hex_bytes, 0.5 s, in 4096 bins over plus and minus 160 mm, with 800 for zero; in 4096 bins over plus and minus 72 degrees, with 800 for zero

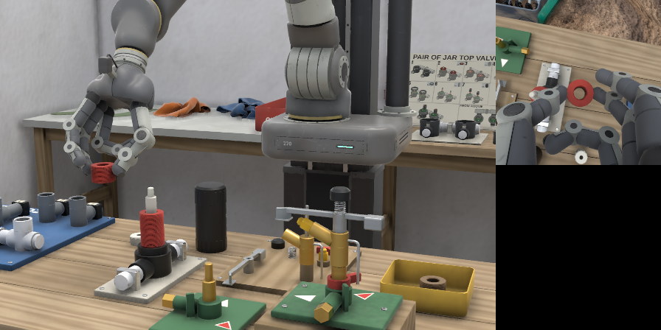R -241 257 1253, -17 84 -52, -96 -2 28, 34, tips 0 -27 176, 30 32 178, 0 30 180, -30 -25 119. Camera 456, 0 21 98, 100 1 0

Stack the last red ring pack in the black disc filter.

7EE4547B186880E748DFB800800800800800800800800800800800800
